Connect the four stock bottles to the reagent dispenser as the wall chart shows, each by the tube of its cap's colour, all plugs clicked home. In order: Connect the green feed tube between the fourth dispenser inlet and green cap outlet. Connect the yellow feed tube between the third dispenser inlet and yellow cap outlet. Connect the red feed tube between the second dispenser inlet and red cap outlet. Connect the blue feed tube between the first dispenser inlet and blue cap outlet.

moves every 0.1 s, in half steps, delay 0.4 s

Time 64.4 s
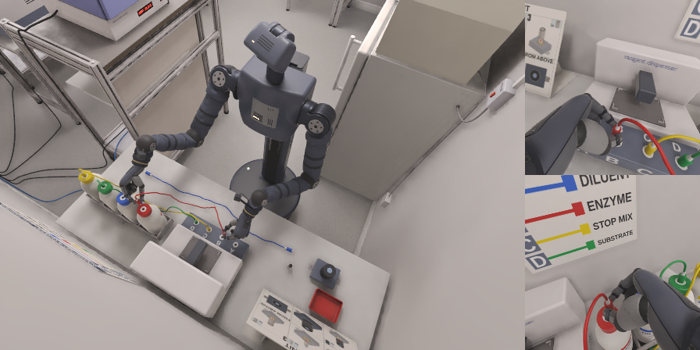C561 R389751359529569434409499460003t515535624i516560625m506545563r490543556l478542551e429772452 L473789339429570495494501600004t515466625i516441625m506455563r490457556l478458551e570787406

hold
hold
hold
hold
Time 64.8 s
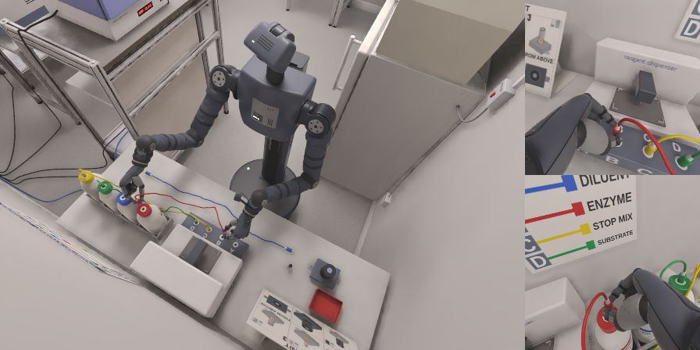C561 R389751359529569434409499460003t516534624i516560625m506545563r490543556l478542551e429772452 L473789339429570495494501600003t515466625i516441626m506455563r490457556l478458551e570787406

hold
hold
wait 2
Rt500511496
hold
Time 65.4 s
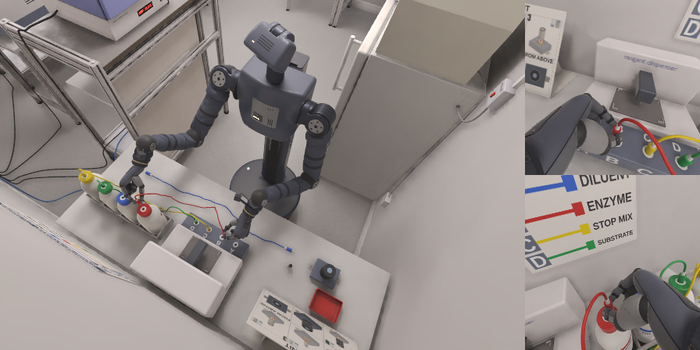C561 R389751359529569434409499460003t516534624i516560625m506545563r490543556l478542551e429772452 L473789339429570495494501600003t515466625i516441626m506455563r490457556l478458551e570787406

hold
hold
hold
hold
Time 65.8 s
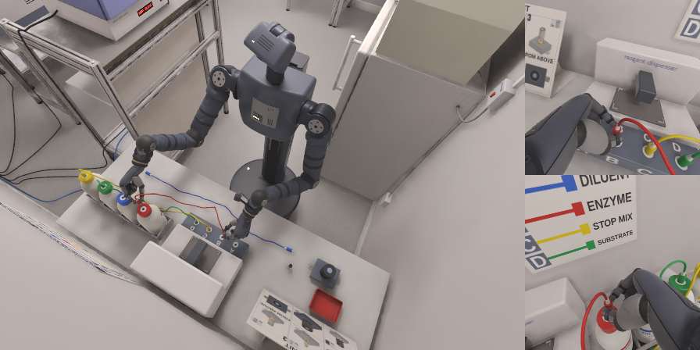C561 R389751359529569434409499460003t516534624i516560625m506545563r490543556l478542551e429772452 L473789339429570495494501600003t515466625i516441626m506455563r490457556l478458551e570787406

hold
hold
hold
hold
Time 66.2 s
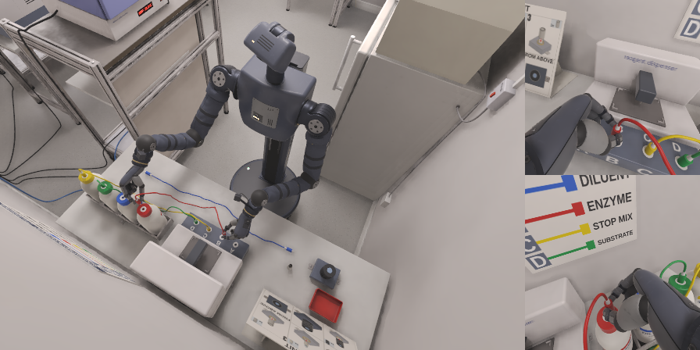C561 R389751359529569434409499460003t515534624i516560625m506545563r490543556l478542551e429772452 L473789339429570495494501600003t515466625i516441626m506455563r490457556l478458551e570787406

hold
hold
hold
hold
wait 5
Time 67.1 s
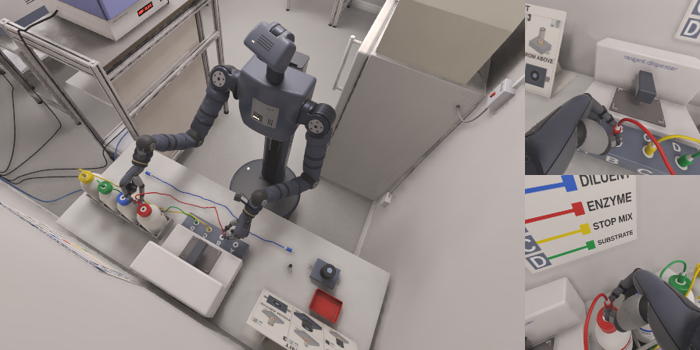C561 R389751359529569434409499460003t515534624i516560625m506545563r490543556l478542551e429772452 L473789339429570495494501600003t515466625i516441625m506455563r490457556l478458551e570787406

hold
hold
hold
Rt503511497
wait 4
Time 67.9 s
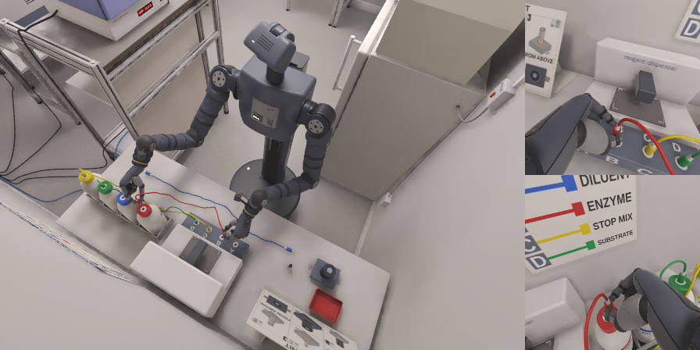C561 R389751359529569434409499460003t515534624i516560625m506545563r490543556l478542551e429772452 L473789339429570495494501600003t515466625i516441625m506455563r490457556l478458551e570787406

hold
hold
hold
hold
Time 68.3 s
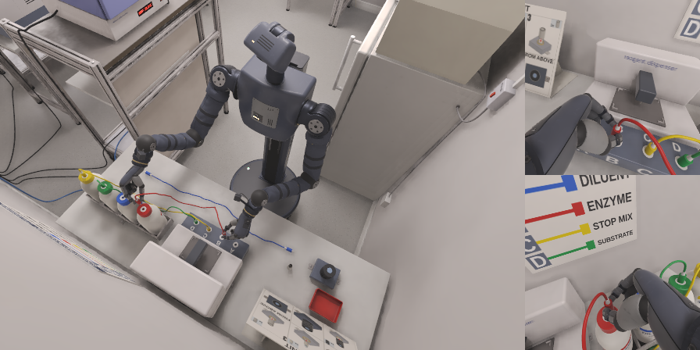C561 R389751359529569434409499460003t516534624i516560625m506545563r490543556l478542551e429772452 L473789339429570495494501600003t515466625i516441625m506455563r490457556l478458551e570787406

hold
hold
R504510492 L494506500503500503500e501498496
R508520487498500501500t500511497 L487512500506500505500e501496491
R508520485 L487516498503500503500e503496489
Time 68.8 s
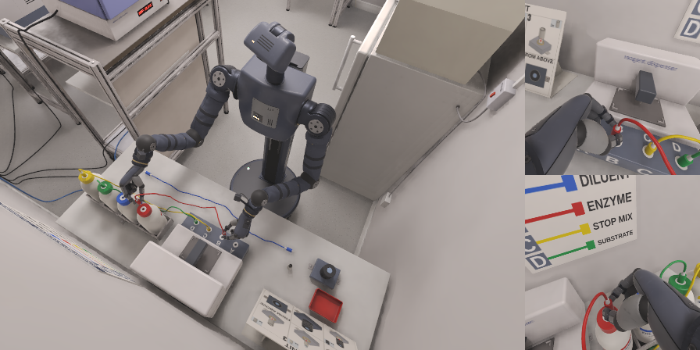C561 R389751359529569434409499460003t516534624i516560625m506545563r490543556l478542551e429772452 L473789339429570495494501600003t515466625i516441625m506455563r490457556l478458551e570787406

R505516490e497504511 L491516499503500503500e505496490
R503514495e489502518 L496514499e505498496
R500514500e491502518 L499512503e503500501
R501516502e496504514 L501516502e502502506
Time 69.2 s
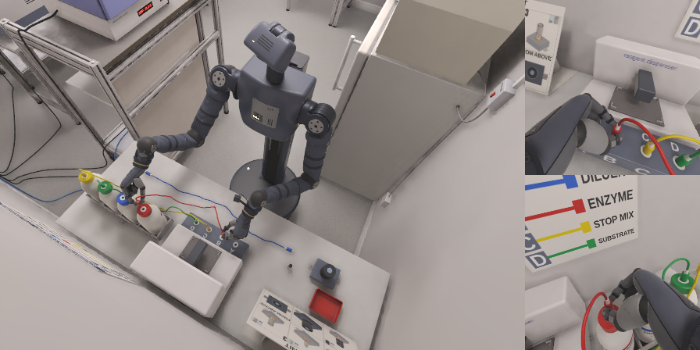C561 R390753358529569434409499459003t516534624i516560625m506545563r490543556l478542551e430773452 L472791339428569496494499600003t515466625i516441625m506455563r490457556l478458551e570786405

R501518502 L500518500e502502506
R502518499 L500518500e502502506
R502522499t501514495i502486495 L501520502t501483494i502515495e502502508
R499520498t501517494i502484494 L500518500t501480493i503517494e502502506
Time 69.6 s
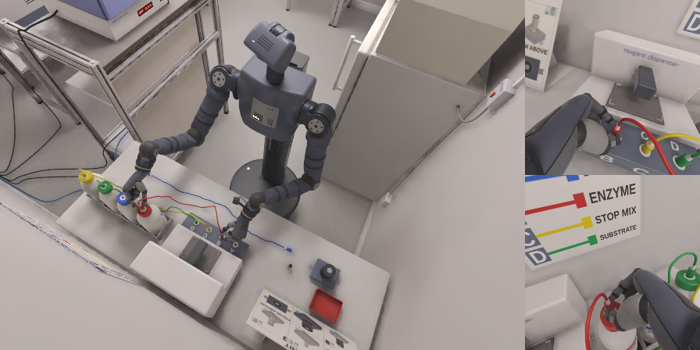C561 R390756356528569433409499459003t515534624i516560625m506545563r490543556l478542551e429774455 L470794339427568497494498600003t515466625i516441626m506455563r490457556l478458551e571786404

R499516498502500499500t501519493i503481493 L498514501t501478491i503520492e501502502
Rt501521492i504479491 Lt501476490i504523490
Rt501523491i504476490 Lt502474489i505525489
Rt500524490i502475489 Lt502473488i505527488
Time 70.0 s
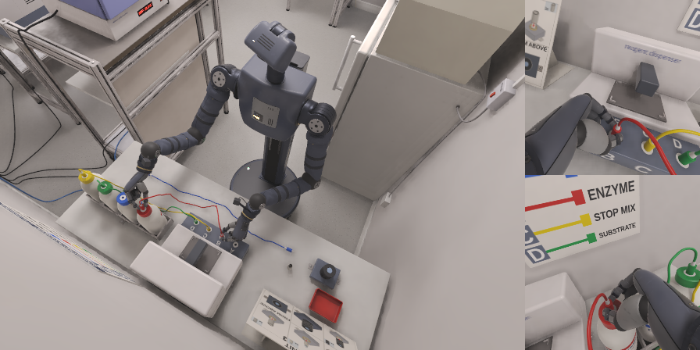C561 R391758357528568433409498460003t516535624i516560625m506545563r490543556l478542551e429775457 L470797339426567497494498600003t516466625i516441625m506455563r490457556l478458551e571786405

hold
hold
hold
hold
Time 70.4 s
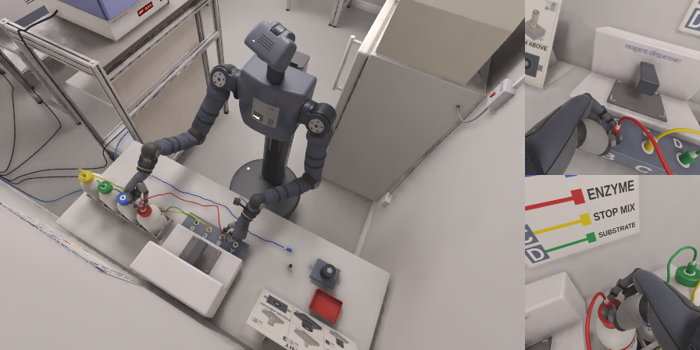C561 R391759357528568432408498460002t518535624i520560625m506545563r490543556l478542551e430775457 L470797339426567496494499600002t516465624i516441625m506455563r490457556l478458551e571786405

R499514496 L497512499
R496516495t502531485i503468483 L497516499t503466483i506534482
R496522493t502533483i503467481 L497522499t503464482i506535481
R496528493i504466481 L497528499i506536480
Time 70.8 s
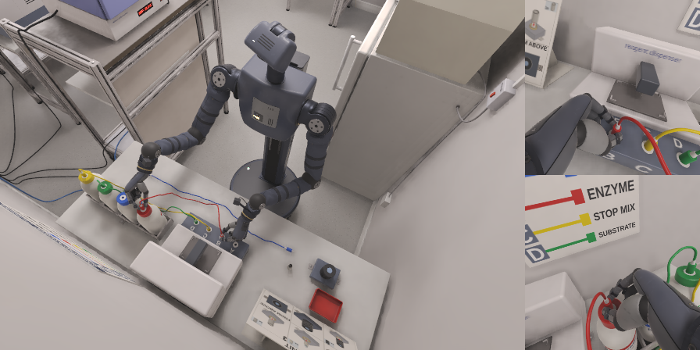C561 R391759357528568432408498460002t517535624i519560625m506545563r490543556l478542551e430775457 L470797339426567496494499600002t516465624i517440626m506455563r490457556l478458551e571786405

R498532494 L497532499i507536480
R498536494 L497534499
L497528499
R499526496 L497526499
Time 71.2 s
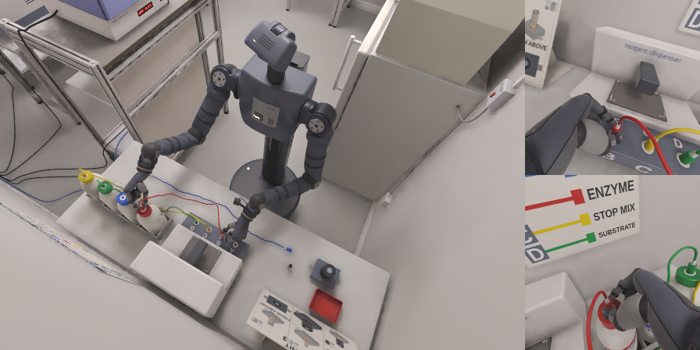C561 R390759357528568432408497460002t518536624i517560625m506545563r490543556l478542551e430775457 L470797339426567496494499600002t516464624i516441626m506455563r490457556l478458551e571786405

R501512496 L498512501
R501500497 L500500500
R502498499 L500498500
hold
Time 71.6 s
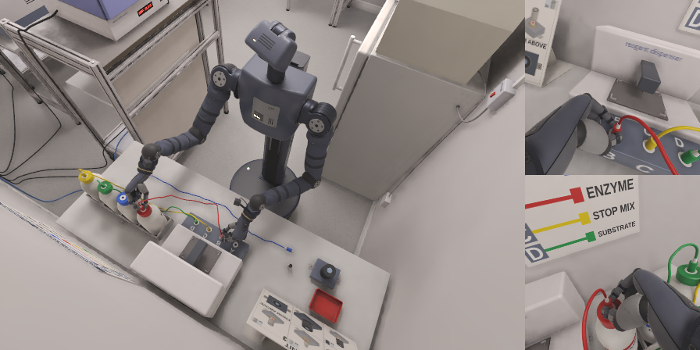C561 R390761357527568432409497460002t519536624i517560625m506545563r490543556l478542551e430776458 L470799339425566496494499600002t517465624i516441625m506455563r490457556l478458551e571786406

R504500499
Lt505464481
hold
Rt501526489i505473488 Lt504472488i506528487
